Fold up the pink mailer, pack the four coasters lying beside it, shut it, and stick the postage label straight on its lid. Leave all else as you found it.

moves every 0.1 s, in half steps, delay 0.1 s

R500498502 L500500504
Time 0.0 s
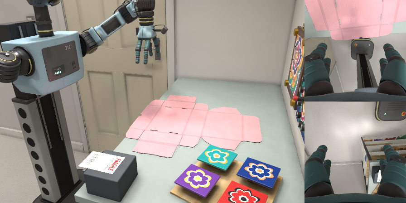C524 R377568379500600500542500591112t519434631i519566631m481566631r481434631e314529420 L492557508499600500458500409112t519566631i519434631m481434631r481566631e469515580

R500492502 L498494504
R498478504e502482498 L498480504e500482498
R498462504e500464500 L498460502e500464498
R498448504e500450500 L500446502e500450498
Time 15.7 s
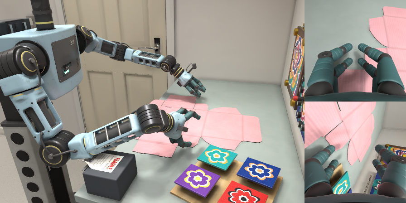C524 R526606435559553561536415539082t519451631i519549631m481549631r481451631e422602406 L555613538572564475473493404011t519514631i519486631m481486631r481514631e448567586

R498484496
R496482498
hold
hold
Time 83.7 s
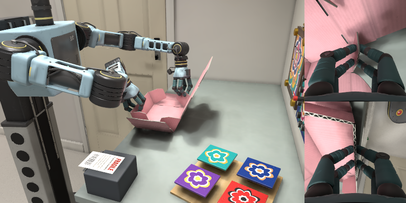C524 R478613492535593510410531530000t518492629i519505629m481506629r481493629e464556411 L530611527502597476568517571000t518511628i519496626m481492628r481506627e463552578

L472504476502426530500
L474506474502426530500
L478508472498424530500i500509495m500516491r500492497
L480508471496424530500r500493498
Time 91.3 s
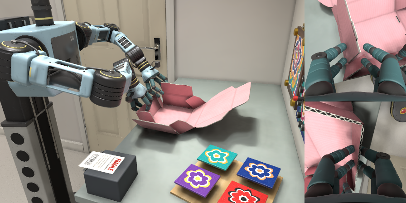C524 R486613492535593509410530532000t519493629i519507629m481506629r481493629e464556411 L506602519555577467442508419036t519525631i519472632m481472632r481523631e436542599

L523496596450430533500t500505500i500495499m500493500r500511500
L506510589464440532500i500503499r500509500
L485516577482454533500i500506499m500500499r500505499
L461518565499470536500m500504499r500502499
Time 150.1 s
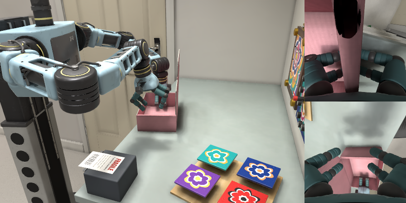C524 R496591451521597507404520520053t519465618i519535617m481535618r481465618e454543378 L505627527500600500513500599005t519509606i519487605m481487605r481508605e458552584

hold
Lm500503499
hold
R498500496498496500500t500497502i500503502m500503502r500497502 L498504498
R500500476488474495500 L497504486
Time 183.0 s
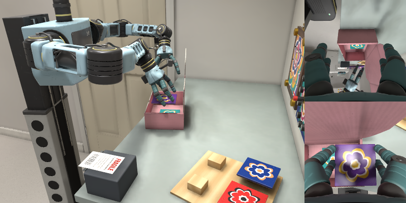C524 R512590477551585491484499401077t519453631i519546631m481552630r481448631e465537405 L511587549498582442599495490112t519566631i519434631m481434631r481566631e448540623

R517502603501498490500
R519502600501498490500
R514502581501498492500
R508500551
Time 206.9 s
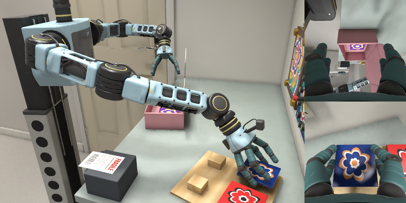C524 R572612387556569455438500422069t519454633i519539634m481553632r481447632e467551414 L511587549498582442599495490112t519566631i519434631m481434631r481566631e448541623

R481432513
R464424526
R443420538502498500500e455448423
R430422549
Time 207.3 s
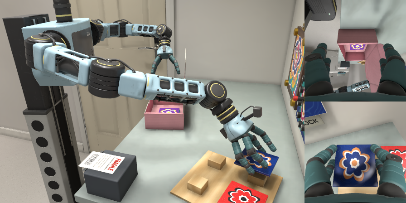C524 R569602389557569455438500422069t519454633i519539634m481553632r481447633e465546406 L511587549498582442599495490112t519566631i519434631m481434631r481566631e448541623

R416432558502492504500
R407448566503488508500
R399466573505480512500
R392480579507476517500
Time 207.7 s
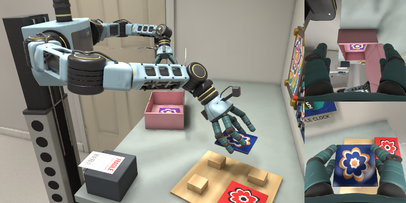C524 R556591399557571459442500419069t519455633i519539634m481553632r481447633e455539394 L511587549498582442599495490112t519566631i519434631m481434631r481566631e448540623

R386490584509472521500
R382496586511470521500
R382498586510468523500
R382500586510466523500
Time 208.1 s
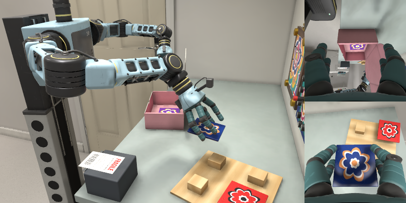C524 R537590413556578471456498410069t519455633i519539634m481553632r481447633e446537386 L511587549498582442599495490112t519566631i519434631m481434631r481566631e448540623

R384500588509466521500e463488479
R389500593509468519500
R401500597507472517500
R417500604505478512500
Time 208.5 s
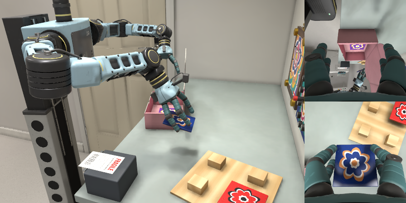C524 R518590428551585485473499404069t519455633i519539634m481553632r481447633e438535381 L511587549498582442599495490112t519566631i519434631m481434631r481566631e448540623

R440500616504482506500
R459500625502486498500
R481498635501492492500e590502558
R494498640499496488500e605504581
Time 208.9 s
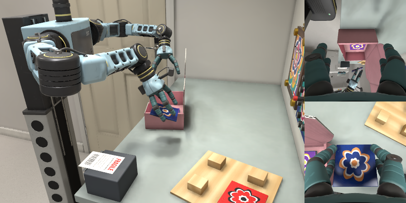C524 R509590447550586491483499401069t519455633i519539634m481553632r481447633e443535384 L511587549498582442599495490112t519566631i519434631m481434631r481566631e449540623

R504498639499498484500e605504598
R511498635499498484500
R515498625499500482500
R518500618499500482500
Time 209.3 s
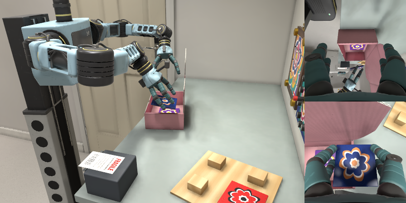C524 R510590470557581490484499401069t519455633i519539634m481553632r481447633e460536399 L512587549498582442599495490112t519566631i519434631m481434631r481566631e449540623

R523502608497500480500
R525502602497498480500
R527502596497498480500
R528502588499498482500
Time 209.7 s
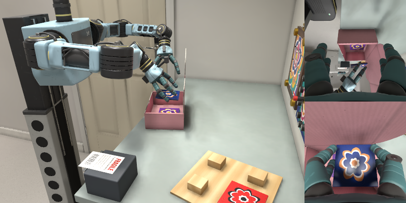C524 R515590489566574489484499401069t519455633i519539634m481553632r481447633e471538417 L511587549498582442599495490112t519566631i519434631m481434631r481566631e448540623

R520500562
R510500533501500492500
hold
hold
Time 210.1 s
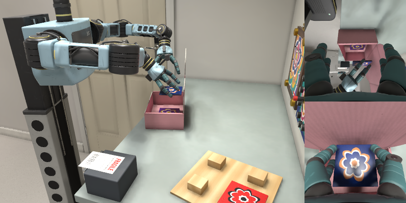C524 R518590499571570488484500401069t519455633i519539634m481553632r481447633e475539429 L511587549498582442599495490112t519566631i519434631m481434631r481566631e448540623

hold
hold
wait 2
R498498496
hold
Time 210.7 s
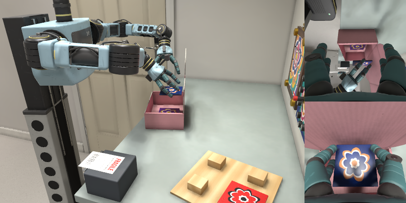C524 R518590499571569488484500401069t519455633i519539634m481553632r481447633e475540430 L511587549498582442599495490112t519566631i519434631m481434631r481566631e448540623

R498498496
hold
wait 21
R498524498
R496552498
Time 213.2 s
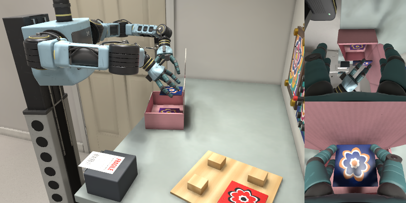C524 R518590499571569488484500401069t519455633i519539634m481553632r481447633e475540429 L511587549498582442599495490112t519566631i519434631m481434631r481566631e448540623

R496574498
R496582498
R496586498500498500500
R496582500
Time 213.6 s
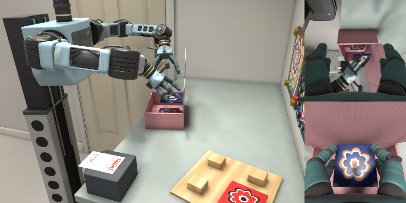C524 R518601498571569488484500401069t519455633i519539634m481553632r481447633e474544431 L511587549498582442599495490112t519566631i519434631m481434631r481566631e448540623

R496568500
R496550498t500497500i500505500m500491501r500510501
R496530498t500499500i500501500m500487501r500513501
R498516498t500497499i500505499m500491501r500509501
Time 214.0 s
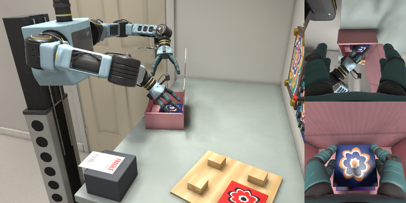C524 R518613499571569489485500401070t519454633i519540634m481553632r481446632e474550432 L511587549498582442599495490112t519566631i519434631m481434631r481566631e448540623

Rt500501500i500499500m500487502r500513502
Rt500502500i500498500m500486501r500515501
Ri500496500
hold
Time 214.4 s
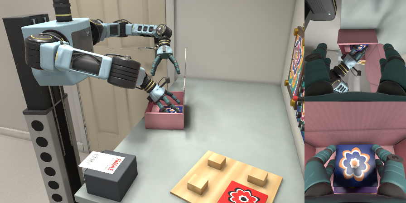C524 R518615499571569489485500401072t519453633i519541634m481553632r481447632e473551433 L511587549498582442599495490112t519566631i519434631m481434631r481566631e448540623

hold
Rm500485502
Rt500498500i500504500m500489501r500510501
Rt500494499i500511499m500496500r500503500
Rt500491498i500515497m500501499r500498499
Rt500489498i500516497m500505499r500495499
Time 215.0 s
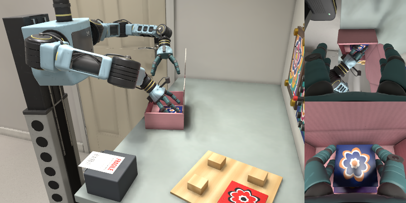C524 R518615499571569489485500401078t519451633i519545633m481554632r481446632e473551433 L511587549498582442599495490112t519566631i519434631m481434631r481566631e448540623

Rm500505499r500495499
hold
R498500498i500503500m500502500r500499500
Rt500496500i500505500m500504500r500497500
Ri500504500m500503500
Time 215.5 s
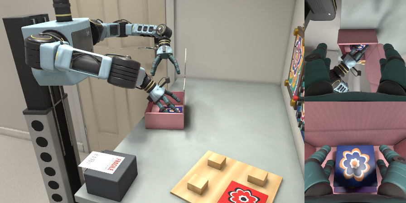C524 R518615499571569489485500401100t519442631i519558631m481559631r481441631e473551433 L511587549498582442599495490112t519566631i519434631m481434631r481566631e448540623

hold
hold
Rt500497500i500503500m500503500r500496500
hold
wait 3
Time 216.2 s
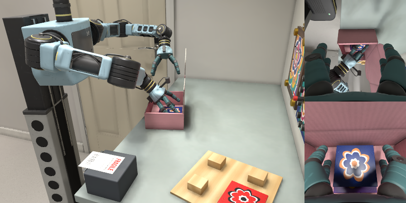C524 R518615498571569489485500401112t519435631i519565631m481565631r481435631e473551433 L511587549498582442599495490112t519566631i519434631m481434631r481566631e448540623

hold
R498474498t500501500i500499500m500499500r500502500
R498446498
R498414500r500501500
R496394496
R493390485502500504500
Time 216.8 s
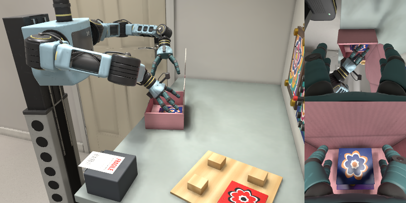C524 R518608498571569489485500401112t519436631i519564631m481564631r481436631e474548431 L511587549498582442599495490112t519566631i519434631m481434631r481566631e448540623

R488400469501502508500
R480428438503502518500
R472454408504500526500
R466478381506500532500
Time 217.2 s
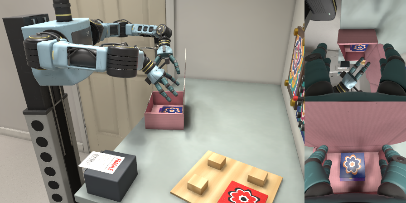C524 R517592494568573490485500401112t519436631i519564631m481564631r481436631e474540425 L511587549498582442599495490112t519566631i519434631m481434631r481566631e448540623

R465490363506500532500
R468498355504502528500
R472500352502502522500
R478502352501502516500
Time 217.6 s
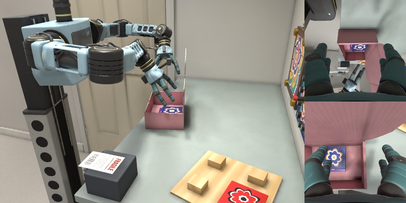C524 R511590474554584492485501401112t519436631i519564631m481564631r481436631e464537404 L511587549498582442599495490112t519566631i519434631m481434631r481566631e448540623

R482502350501502512500
R492504351499504508500
R502506354500506506500
R520508357498510504500
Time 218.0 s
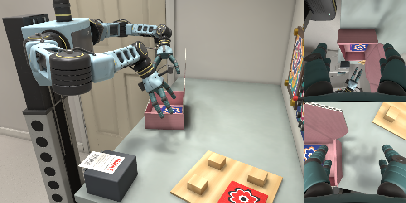C524 R509590449548588493484501401112t519436631i519564631m481564631r481436631e446536386 L511587549498582442599495490112t519566631i519434631m481434631r481566631e448540623

R534510362498514502500e434496467
R549512367498520498500e457496481
R559514370496524496500e477500490
R567514372496526494500e494502498
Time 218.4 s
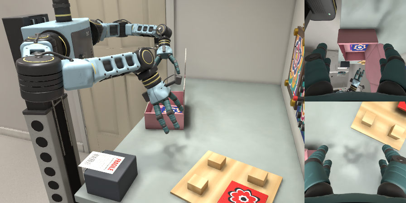C524 R514592426546588489477500403112t519436631i519564631m481564631r481436631e433536379 L511587549498582442599495490112t519566631i519434631m481434631r481566631e448541623

R571516373497526492500
R573516373497526492500
R573518373495526492500
R573516375495526492500
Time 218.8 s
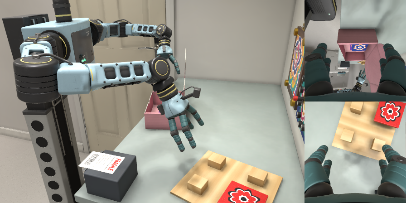C524 R526594404546587482463500407112t519436631i519564631m481564631r481436631e433536379 L511587549498582442599495490112t519566631i519434631m481434631r481566631e448541623

R575516377495526492500
R575516375495526492500
R575516375497526492500
R575516375497526492500
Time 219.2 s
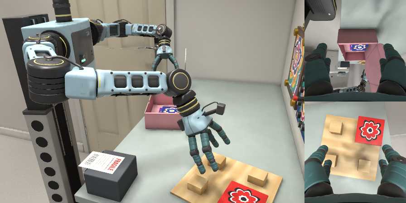C524 R538597383546585473450499413112t519436631i519564631m481564631r481436631e439538382 L511587549498582442599495490112t519566631i519434631m481434631r481566631e448541623

R570516383497524492500
R550510419496518494500
R525504460496510496500
hold
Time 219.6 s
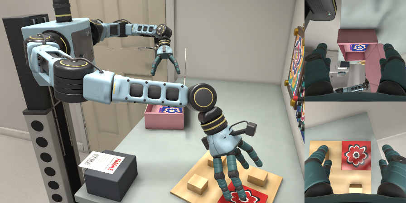C524 R550600363544583466439501421112t519436631i519564631m481564631r481436631e450541389 L512587549498582443599495490112t519566631i519434631m481434631r481566631e448541623

hold
hold
hold
hold
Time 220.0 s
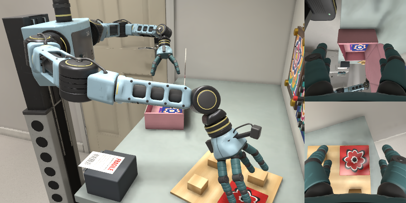C524 R551600362545582464438500422112t519436631i519564631m481564631r481436631e451542390 L511587549498582442599495490112t519566631i519434631m481434631r481566631e448541623

hold
R498498504
R498498504
hold
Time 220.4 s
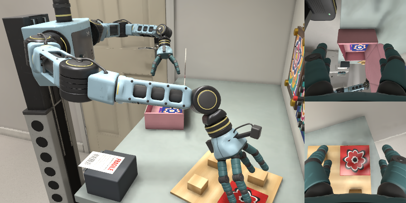C524 R551600362545582464438500422112t519436631i519564631m481564631r481436631e451542390 L511587549498582442599495490112t519566631i519434631m481434631r481566631e448541623

hold
R504520500
R508540499
R508554499
R504552498t500501500i500499500m500499500r500501500
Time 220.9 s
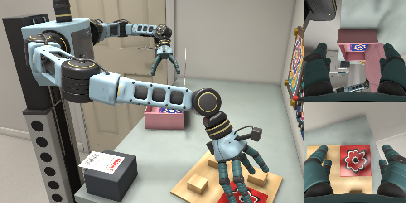C524 R552603362545582464438500422112t519436631i519564631m481564631r481436631e453543392 L511587549498582442599495490112t519566631i519434631m481434631r481566631e448541623

R500544498
R498536500
R496522500
hold
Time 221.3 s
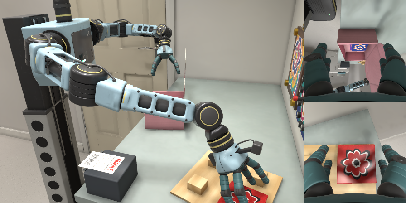C524 R553611361545582464438500422110t519437631i519563631m481563631r481437631e455547395 L511587549498582442599495490112t519566631i519434631m481434631r481566631e448541623

R498502502
Rt500502500i500499500m500499500r500502500
Rt500505501i500493502m500493502r500507502
Rt500503500i500497500m500497500r500503500
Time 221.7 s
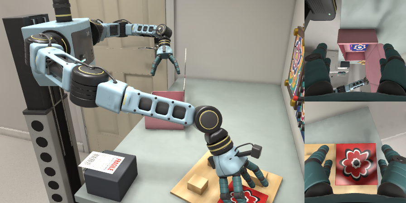C524 R553613362545582464438500422108t519438631i519562631m481562631r481438631e455547395 L511587549498582442599495490112t519566631i519434631m481434631r481566631e448541623

Rt500504501i500493502m500493502r500507502
Rt500503499i500498499m500498499r500502499
Rt500503501i500497501m500496501r500503501
Rt500507501i500490501m500490501r500510501
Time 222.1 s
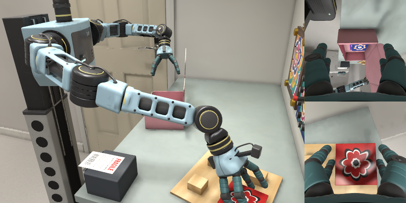C524 R553613362545582464438500422097t519443631i519556632m481557632r481444632e455548395 L511587549498582442599495490112t519566631i519434631m481434631r481566631e448541623

Rt500512502i500482502m500482502r500518502
Rt500507501i500489501m500488501r500511501
Rt500506500i500491500m500485501r500514501
Rt500503500i500494500m500484501r500515501
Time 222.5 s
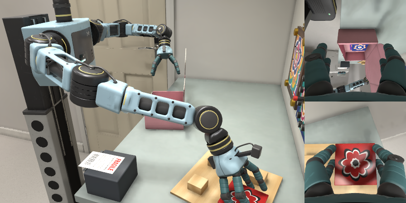C524 R553613362545582464438500422074t519453633i519543634m481553632r481447632e455548395 L511587549498582442599495490112t519566631i519434631m481434631r481566631e448541623

hold
Rt500495498i500507498m500502499r500498499
Rt500498498i500503498m500496500r500503500
Rt500503499i500496498m500489501r500511501
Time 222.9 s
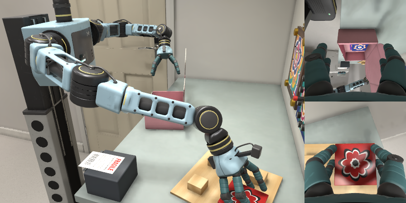C524 R553613362545582464438500422073t519453632i519542633m481554632r481445632e455548395 L511587549498582442599495490112t519566631i519434631m481434631r481566631e448541623

Rt500509500i500486498m500482501r500518501
Rt500504501i500494500m500488502r500512502
Rt500502500i500496500m500487501r500513501
Rt500495499i500513500m500492499r500508499
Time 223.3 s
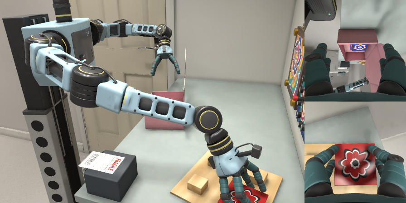C524 R553613362545582464438500422060t519459632i519534631m481553632r481446632e455548395 L511587549498582442599495490112t519566631i519434631m481434631r481566631e448541623

Rm500491499r500510499
Rm500490499r500511499
Rm500488500r500513500
Rm500487500r500514500
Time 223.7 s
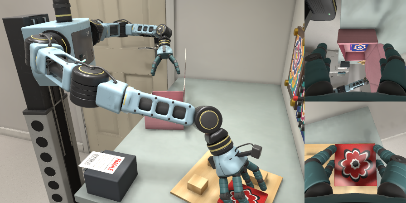C524 R553613362545582464438500422075t519454631i519545631m481553630r481447630e455548395 L511587549498582442599495490112t519566631i519434631m481434631r481566631e448541623

Rm500485500r500515500
Rm500484501r500516501
Rm500482501r500517501
Rm500481501r500519501
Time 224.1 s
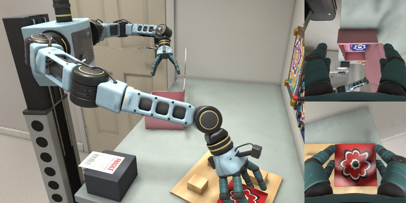C524 R553613362545582464438500422076t519454631i519546631m481553629r481447629e455548395 L511587549498582442599495490112t519566631i519434631m481434631r481566631e448541623

R496496500m500480501r500520501
Rm500479501r500521501
Rm500477501r500523501
R496496502500498500500m500476501r500524501
Rm500475501r500525501
Rm500474501r500526501
Rm500473501r500527500
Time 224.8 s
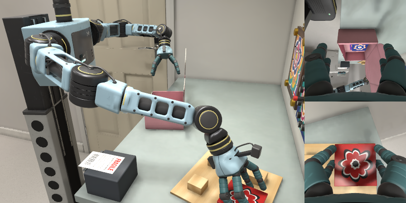C524 R553613361545582465438500421076t519454631i519546631m481553630r481447630e455547395 L511587549498582442599495490112t519566631i519434631m481434631r481566631e448541623

R496486502m500472500r500529500
R496464502m500470500r500530500
R491442511m500469500r500531500
R480428529m500468499r500532499e472462468
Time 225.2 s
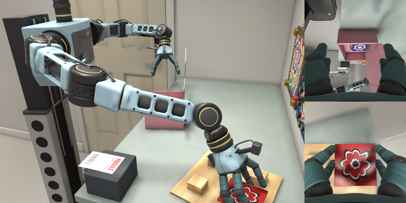C524 R553609362545582465438500421076t519454631i519546631m481552630r481448630e455546394 L512587549498582442599495490112t519566631i519434631m481434631r481566631e448541623

R466422550m500467499r500533499e459456459
R455422567m500466498r500534498e453456459 Le504496498
R444428582500496502500m500465498r500535498
R439440594502492504500m500464498r500536498
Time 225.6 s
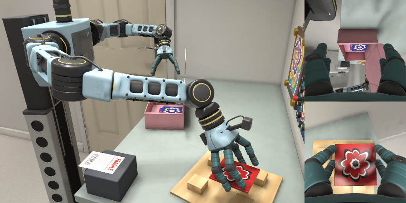C524 R548597370546582464438500421077t519454631i519546631m481552631r481448630e448540388 L511587549498582442599495490112t519566631i519434631m481434631r481566631e448541623

R433456606504484504500m500463497r500537497
R426474613504478506500m500462497r500539497
R421486621503474508500m500461496r500540496
R419494625503470510500m500460496
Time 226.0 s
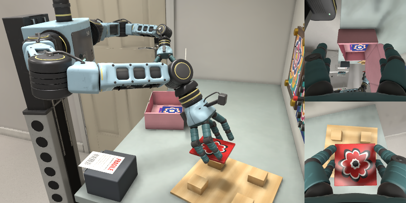C524 R537590387547583469446500416077t519454631i519546631m481552631r481448631e439536382 L511587549498582442599495490112t519566631i519434631m481434631r481566631e448540623

R419498629505468510500m500459495r500541495
R419498629505468510500m500458495r500542495
R419500629505468508500m500457494r500543494
R421500629505468508500m500456494r500544494
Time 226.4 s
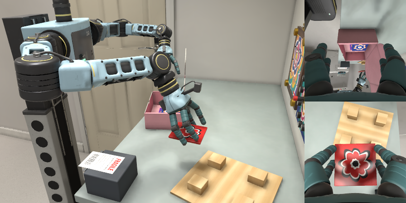C524 R524590408547586479461499408077t519454631i519546631m481552631r481448631e433535379 L511587549498582442599495490112t519566631i519434631m481434631r481566631e449540623

R425500629503470508500m500455494r500545494e512494503
R433500632503472508500
R445500634504478506500m500454493r500546493
R460500640502482502500r500547493
